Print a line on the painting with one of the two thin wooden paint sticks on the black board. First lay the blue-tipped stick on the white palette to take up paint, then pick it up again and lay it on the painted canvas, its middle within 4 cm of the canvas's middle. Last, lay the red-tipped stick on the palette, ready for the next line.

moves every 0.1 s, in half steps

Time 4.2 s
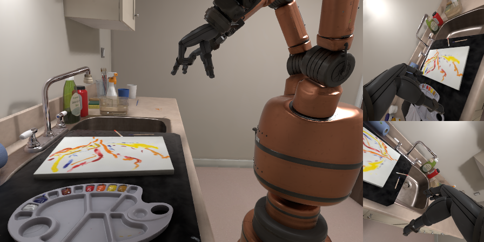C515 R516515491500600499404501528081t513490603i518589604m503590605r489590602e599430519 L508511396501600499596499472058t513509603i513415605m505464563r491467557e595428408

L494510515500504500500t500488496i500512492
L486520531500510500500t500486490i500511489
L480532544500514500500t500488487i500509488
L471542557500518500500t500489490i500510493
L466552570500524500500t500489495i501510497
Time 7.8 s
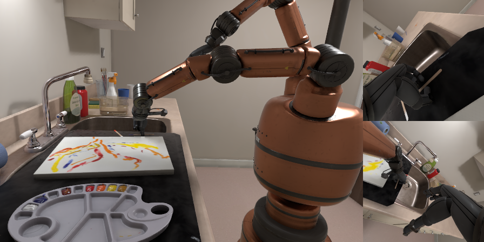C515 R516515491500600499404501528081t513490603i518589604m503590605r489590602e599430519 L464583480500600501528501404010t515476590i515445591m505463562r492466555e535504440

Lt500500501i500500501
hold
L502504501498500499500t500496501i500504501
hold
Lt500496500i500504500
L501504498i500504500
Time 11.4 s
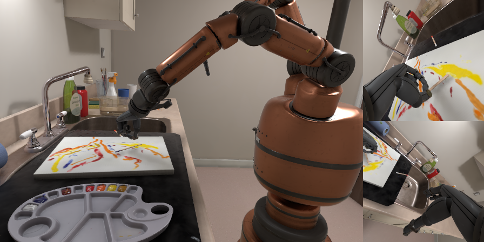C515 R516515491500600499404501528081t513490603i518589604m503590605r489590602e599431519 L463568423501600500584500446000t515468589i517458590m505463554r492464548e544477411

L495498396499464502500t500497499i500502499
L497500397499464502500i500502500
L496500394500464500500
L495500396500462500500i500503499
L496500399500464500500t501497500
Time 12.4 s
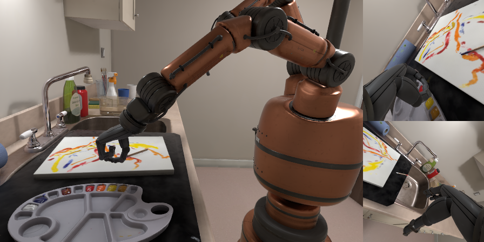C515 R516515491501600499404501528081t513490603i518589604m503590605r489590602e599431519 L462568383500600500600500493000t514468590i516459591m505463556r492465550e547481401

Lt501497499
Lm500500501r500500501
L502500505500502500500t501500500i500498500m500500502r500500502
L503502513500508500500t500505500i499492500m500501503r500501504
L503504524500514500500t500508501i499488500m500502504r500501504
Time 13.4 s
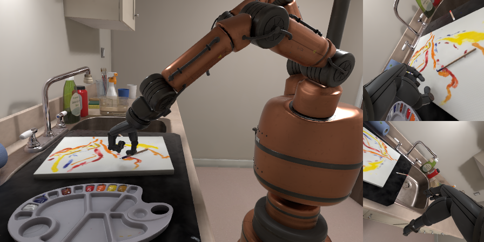C515 R516515491501600499404501528081t513490603i518589604m503590605r489590602e599431519 L464570400500600500594500466008t515475590i515446591m505464562r492466556e548479401

L512500585500534500500
L512498581500534500500
L511500562500530500500
L507500547500524500500
L505500530500516500500
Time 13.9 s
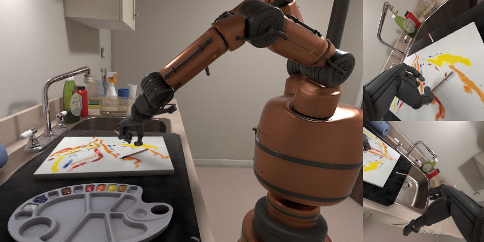C515 R516515491501600499404501528081t513490603i518589604m503590605r489590602e599431519 L467570420500600499580500439008t515475590i515445591m505464562r492466556e547478404

L502500517502510501500
hold
hold
hold
L502506501t500499500
L502516501500502500500i500501500
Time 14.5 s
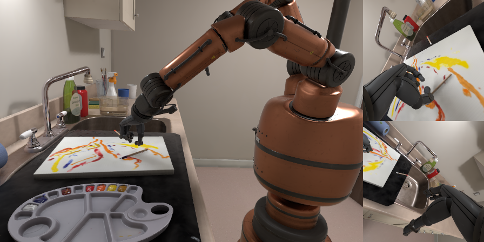C515 R516515491501600499404501528081t513490603i518589604m503590605r489590602e599431519 L467571421500600500578500437008t515475590i515445591m505464562r492466556e546479404

L503528499
L501534498500504500500
L500528500
L496518503
L495508506
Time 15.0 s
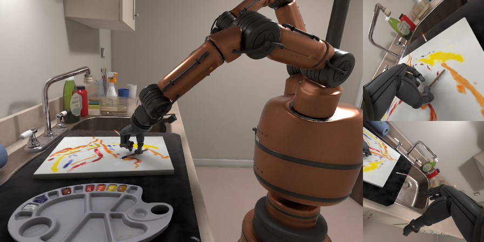C515 R516515491501600499404501528081t513490603i518589604m503590605r489590602e599431519 L467578421500600500576500435007t515475590i515446591m505464562r492466556e545485404

L495502506
hold
hold
hold
L505500498
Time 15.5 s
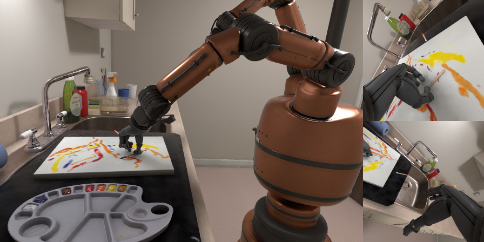C515 R516515491501600499404501528081t513490603i518589604m503590605r489590602e599431519 L466578422500600500576500435007t515475590i515446591m505464562r492466556e544486405

L509500496500498500500
L507504495
L502508496500498500500
hold
hold
Lt500497501i501504501
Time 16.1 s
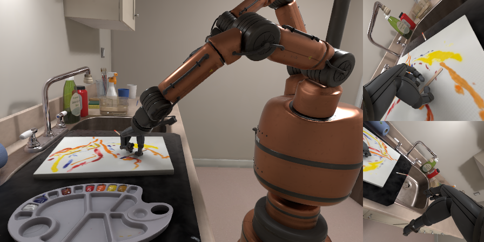C515 R516515491500600499404501528081t513490603i518589604m503590605r489590602e599431519 L467579421500600500577500436007t515475590i515446591m505464562r492466556e545486404

hold
L503504499t500497500i501504500
Lt500498500i500505500
Lt500498500
Lt500498500i500504500
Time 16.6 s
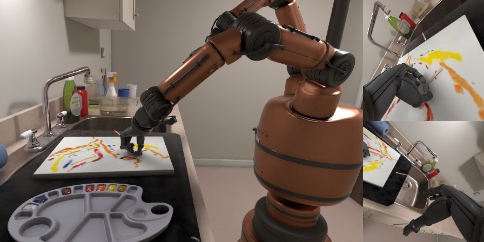C515 R516515491500600499404501528081t513490603i518589604m503590605r489590602e599431519 L467579421500600500577500436000t515471590i516453591m505464563r492466556e545486403

Lt500497500i501504500
Lt500496500
Lt500501500i499500500
Lt500498498i500502498m500500498r500500499
Lt500497498i500503498m500500497r500500497
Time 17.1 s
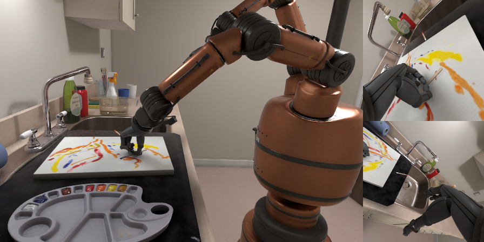C515 R516515491500600499404501528081t513490603i518589604m503590605r489590602e599431519 L467579421500600500577500436000t515470590i516455591m505464562r492466555e545486403

hold
Lm500500497r500500498
Lr500500498
hold
Lm500500497r500500498
L500498500
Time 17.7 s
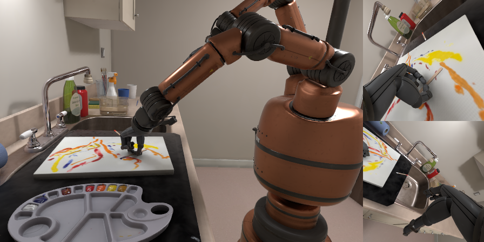C515 R516515491500600499404501528081t513490603i518589604m503590605r489590602e599431519 L467579421500600500577500436000t515470590i516455591m505463557r492466551e545486403

L500490500r500500498
L500474500m500499498r500499498
L501462498500498500500
L499458479500488500500
L496460460500478500500
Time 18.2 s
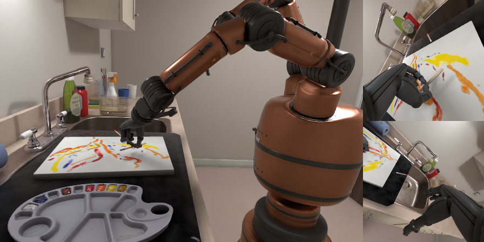C515 R516515491501600499404501528081t513490603i518589604m503590605r489590602e599431519 L467571418500600500581500441000t515470590i516455591m505462554r492465549e546480403

L494474438500470500500
L492484424500466500500
L491492417500464500500
L491498417500464500500
L491500412500464500500
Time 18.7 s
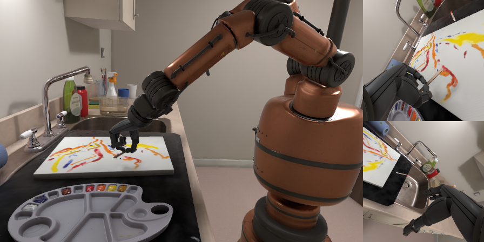C515 R516515491501600499404501528081t513490603i518589604m503590605r489590602e599431519 L465568397500600500595500470000t515470590i516455591m505462554r492465549e549477400

L490500414500464500500
L490500414500464500500
L490500414500464500500
L492500415500464500500
L491504417500464500500
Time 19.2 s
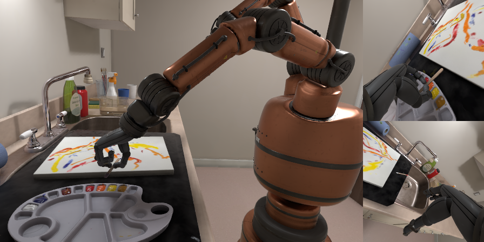C515 R516515491500600499404501528081t513490603i518589604m503590605r489590602e599431519 L463569373500600501600500503000t515470590i516455591m505462554r492465549e549482398

L491514421498464499500
L492528428498466499500
L494540450500474500500
L498546470499482502500
L500536487
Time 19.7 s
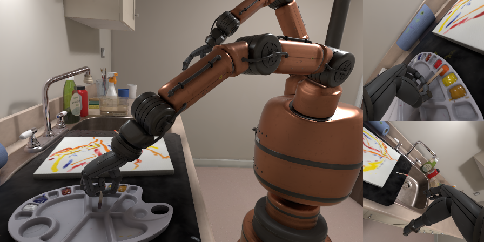C515 R516515491501600499404501528081t513490603i518589604m503590605r489590602e599431519 L462578360500600500596500527000t515470590i516455591m505462554r492465549e546497399

L500522496
L500510500500500500500
hold
hold
hold
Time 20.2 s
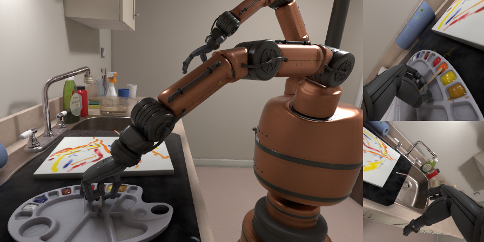C515 R516515491500600499404501528081t513490603i518589604m503590605r489590602e599431519 L462580359500600500596500527000t515470590i516455591m505462554r492465549e546500399

Lt500499500i500501500
Lt500501500i500499500
Lt500504500i500497500
Lt500506501i499494500
Lt500505500i499493500m500501504r500501503
Lt500502500m500501506r500501505
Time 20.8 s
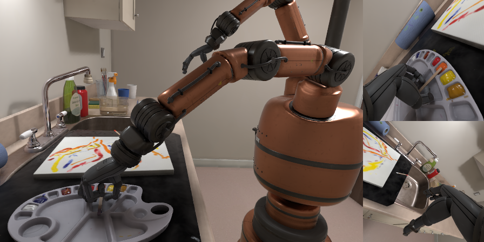C515 R516515491501600499404501528081t513490603i518589604m503590605r489590602e599431519 L462580359500600500596500527006t514475590i515449591m505463555r492465549e546500399

Li499497501m500501506
Lm500500504r500500503
L500492500r500500502
L500482500i500499500
L498470508m500500501r500500501
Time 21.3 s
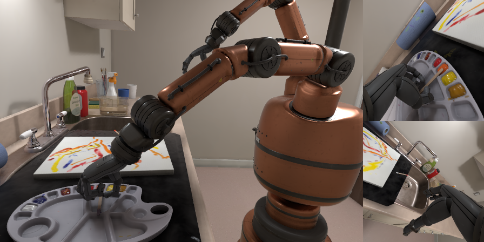C515 R516515491501600499404501528081t513490603i518589604m503590605r489590602e599431519 L462578359500600500596500527008t514475590i515446592m505464561r492466555e546499399

L497462514
L499468515
L499480511
L499490506
hold
